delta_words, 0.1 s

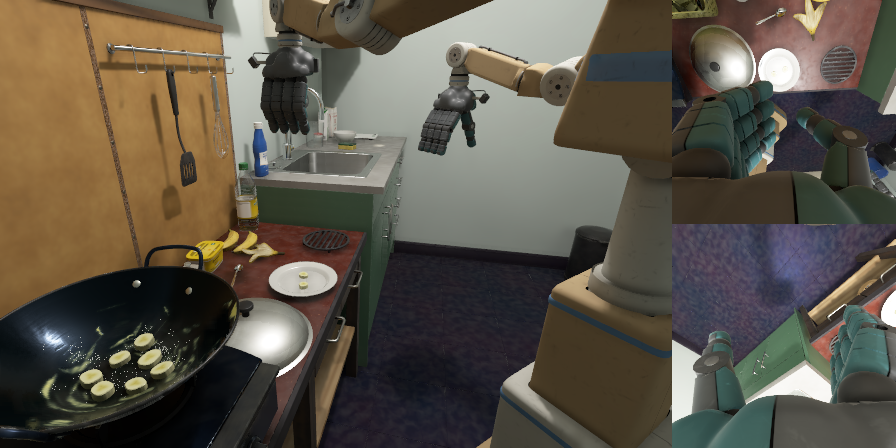R 386 210 1240, 0 100 0, -86 0 -52, 156, tips 0 -96 181, 43 93 184, 14 93 184, -14 93 184, -43 93 184. L -113 115 1007, 0 100 3, 28 -3 96, 32, tips 0 33 180, 43 -25 183, 14 -25 183, -14 -25 183, -43 -25 183. Camera 1317, 0 37 93, 100 0 0

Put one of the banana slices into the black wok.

R right 0 tipaway 0 L right 7 up 2 away 19 ccw 2 tipleft 1 close 10t500490498i500503499m500503499r500503499l500503499
